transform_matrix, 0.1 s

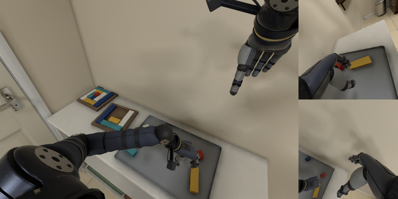R 506 55 1302, 0 0 -100, 100 0 0, 96, tips 15 -12 123, 21 106 124, 4 106 125, -13 107 122, -28 104 102. L 452 105 879, 1 -1 -100, -60 80 -1, 46, tips 15 -16 125, 24 -77 126, 6 -77 126, -10 -40 66, -21 -39 60. Base. Camera 118 52 1492, 62 47 -63, 60 -80 0
right matrix: 0.001 1.000 -0.001 0.506 1.000 -0.001 -0.001 0.055 -0.001 -0.001 -1.000 1.302; gripper: 0.096; thumb: 0.015 -0.012 0.123; index: 0.021 0.106 0.124; middle: 0.004 0.106 0.125; ring: -0.013 0.107 0.122; little: -0.028 0.104 0.102
left matrix: -0.798 -0.602 0.011 0.452 -0.602 0.798 -0.006 0.105 -0.005 -0.012 -1.000 0.879; gripper: 0.046; thumb: 0.015 -0.016 0.125; index: 0.024 -0.077 0.126; middle: 0.006 -0.077 0.126; ring: -0.010 -0.040 0.066; little: -0.021 -0.039 0.060
base: 0.000 0.000 0.000

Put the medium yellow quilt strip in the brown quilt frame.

right matrix: 0.000 1.000 -0.001 0.506 1.000 0.000 0.000 0.055 0.000 -0.001 -1.000 1.302
left matrix: -0.883 -0.470 0.010 0.450 -0.470 0.883 -0.013 0.072 -0.003 -0.016 -1.000 0.873
